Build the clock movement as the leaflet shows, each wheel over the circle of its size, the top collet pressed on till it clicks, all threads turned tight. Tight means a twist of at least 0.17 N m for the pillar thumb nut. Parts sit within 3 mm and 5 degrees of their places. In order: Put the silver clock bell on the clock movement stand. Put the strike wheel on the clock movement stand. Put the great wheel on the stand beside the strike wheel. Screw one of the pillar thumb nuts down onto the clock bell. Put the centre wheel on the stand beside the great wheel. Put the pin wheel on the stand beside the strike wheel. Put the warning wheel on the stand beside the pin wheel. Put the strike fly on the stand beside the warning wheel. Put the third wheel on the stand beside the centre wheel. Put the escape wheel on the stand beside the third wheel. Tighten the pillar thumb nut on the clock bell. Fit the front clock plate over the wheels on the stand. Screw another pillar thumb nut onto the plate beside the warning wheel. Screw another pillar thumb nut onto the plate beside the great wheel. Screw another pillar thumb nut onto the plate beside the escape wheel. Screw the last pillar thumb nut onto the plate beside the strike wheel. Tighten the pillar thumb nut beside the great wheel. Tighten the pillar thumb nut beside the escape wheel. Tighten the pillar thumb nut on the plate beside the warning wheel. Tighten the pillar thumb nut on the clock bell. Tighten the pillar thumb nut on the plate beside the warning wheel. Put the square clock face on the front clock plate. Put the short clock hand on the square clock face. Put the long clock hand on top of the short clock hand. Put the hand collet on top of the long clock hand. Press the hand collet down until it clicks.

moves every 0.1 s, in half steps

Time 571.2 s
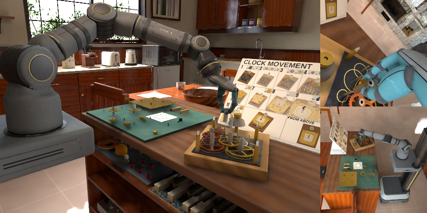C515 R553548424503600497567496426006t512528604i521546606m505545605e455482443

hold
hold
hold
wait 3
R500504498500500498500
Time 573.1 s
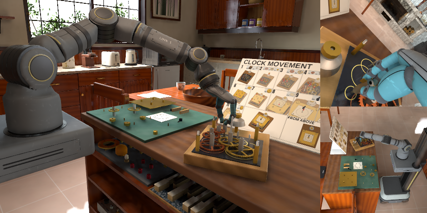C515 R552556424506600499567495426006t513528605i521546606m505545605e456485444

R500514498
R500514500
R502514500
R502516500t501509497m500498499
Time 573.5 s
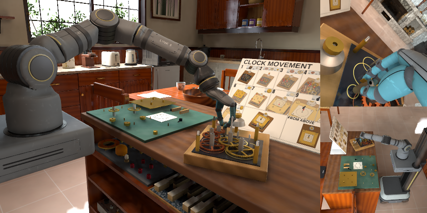C515 R552558424506600499567495426006t513528605i521546606m505545605e456486444

R502516500
R500512500
hold
R500506500
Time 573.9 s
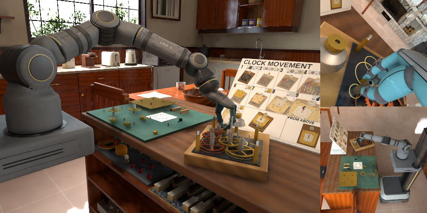C515 R553560424506600499567495426005t513528604i521546606m506545605e457487444

hold
hold
R502500500
hold
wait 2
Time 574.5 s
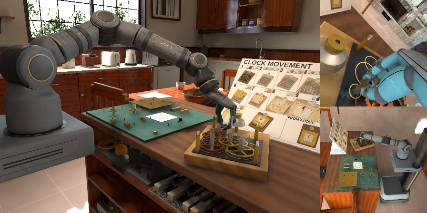C515 R553560424506600499567495426005t513528604i521546606m506545605e457487444

hold
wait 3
Rt501508498m500499500
Rt500504499i499498499
Rt500499500i500501500m500501500
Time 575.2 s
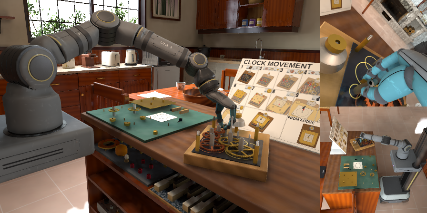C515 R553560424506600499567495426006t512527604i521546606m506545605e457487444

hold
Rt501498500i500502500m500502500
Rt501498500i500502500m500503500
Rt501497500i500504500m500504500
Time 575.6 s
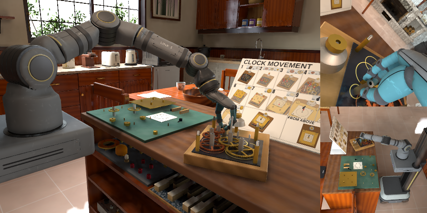C515 R553560424506600499567495426010t513525605i521548606m506547605e457487444

hold
Rt500500499i500505500m500504500
Rt500502500
Rm500503500
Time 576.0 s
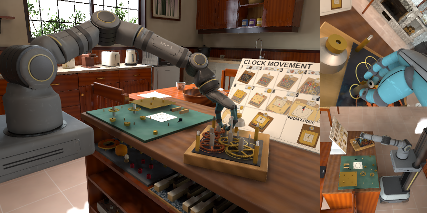C515 R553560424506600499567495426016t513524604i521553606m506551605e457487444

R498488498
R498470500
R496436501500498500500i499499500
R493402507500496500500
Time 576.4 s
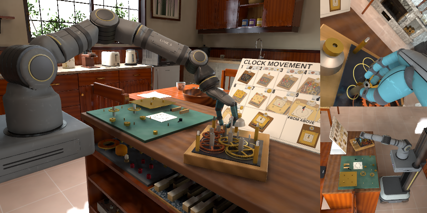C515 R553558424506600499567495426016t513525605i521554606m506553605e456485444

R474392529500482500500
R446406557500464500500
R417444585498444502500
R399480605498432502500
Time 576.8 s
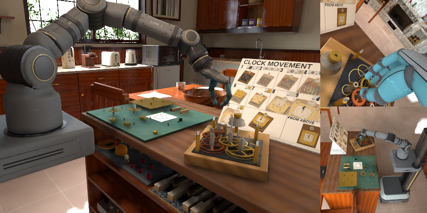C515 R546541431506600500577495437015t513525605i520553606m506553605e446473442

R391506614498426502500
R389518618500424502500
R389522618500424502500
R389524618500424502500
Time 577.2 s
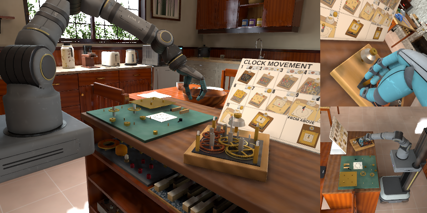C515 R529543449506600501596495473015t513525605i520553606m506553605e431463439

R389524618500424502500
R389524618498424502500
R389522618500424500500
R389522618500424500500
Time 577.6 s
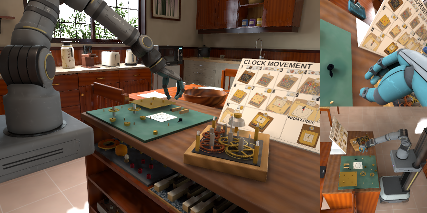C515 R513546466505600502599495509015t513525605i520553606m506553605e424458433

R387522618500424500500
R387522618500424502500
R389522618500424502500
R389520618500424502500
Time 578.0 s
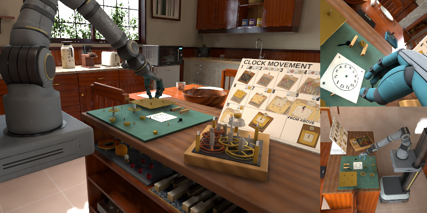C515 R493550487504600503585495553015t513525605i520553606m506553605e424456430

R393518616500424500500
R398518611500428500500
R417524589500442500500
R445534561500462502500
